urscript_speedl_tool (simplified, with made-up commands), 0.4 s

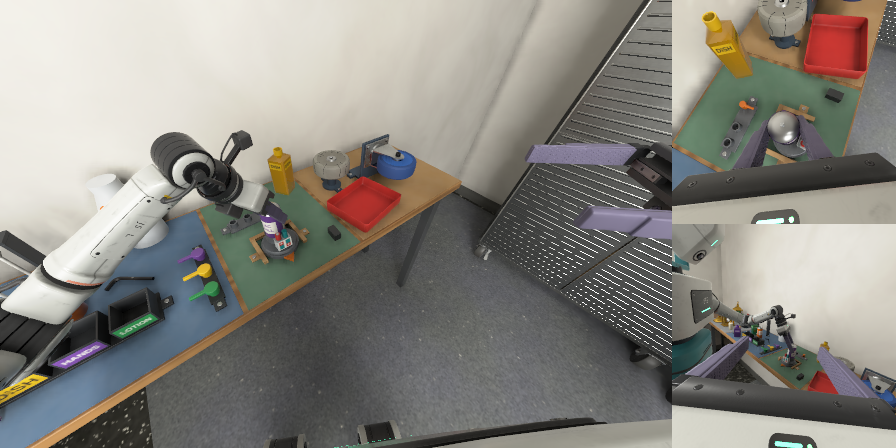R 285 163 237, -98 7 19, 19 0 98, 128. L -160 383 409, 21 85 48, 92 0 -39, 51. Camera 480, 0 71 70, 100 0 0

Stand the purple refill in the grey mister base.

right: speedl(in_tool([0.000, 0.000, 0.000, 0.00, 0.00, 0.00]), a=5)
right: rq_move(0)
left: speedl(in_tool([0.000, 0.000, 0.000, 0.00, 0.01, 0.00]), a=5)
left: rq_move(112)
